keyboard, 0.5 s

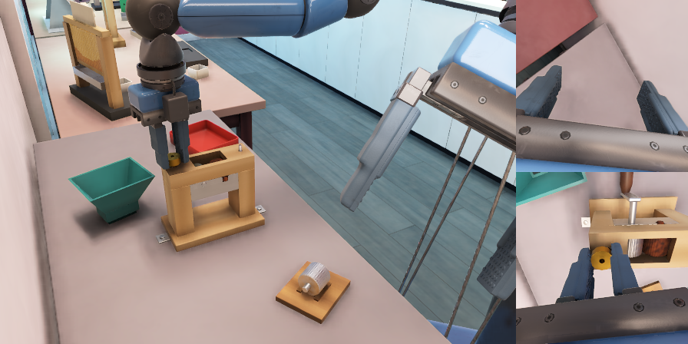R -141 347 632, 0 100 0, 82 0 58, 24. L 107 183 229, -50 81 -30, -85 -40 34, 94. Base. Camera 504, 0 51 86, 100 1 0

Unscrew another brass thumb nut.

R> q56 z10
